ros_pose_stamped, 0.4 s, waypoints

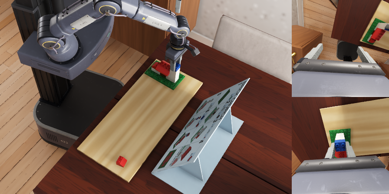R 543 -44 112, 1 -1 -100, -25 -97 0, 31. L 477 204 247, 0 0 -100, 0 -100 0, 110. Base. Camera 797 -1137 1391, -20 56 -81, 93 36 3
right_pose: {position: {x: 0.5431, y: -0.0443, z: 0.1118}, orientation: {x: 0.992, y: -0.128, z: 0.006, w: 0.002}}
right_gripper: {position: 0.0309}
left_pose: {position: {x: 0.4771, y: 0.2041, z: 0.2468}, orientation: {x: 1.000, y: 0.000, z: -0.001, w: 0.000}}
left_gripper: {position: 0.1100}
base: {forward: 0.0000, left: 0.0000, turn_left: 0.000}

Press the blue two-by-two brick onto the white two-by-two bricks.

right_pose: {position: {x: 0.5431, y: -0.0443, z: 0.0998}, orientation: {x: 0.992, y: -0.125, z: -0.002, w: 0.004}}
right_gripper: {position: 0.0000}
left_pose: {position: {x: 0.4776, y: 0.2036, z: 0.2464}, orientation: {x: 1.000, y: 0.000, z: -0.001, w: 0.000}}
base: {forward: 0.0003, left: 0.0002, turn_left: 0.000}
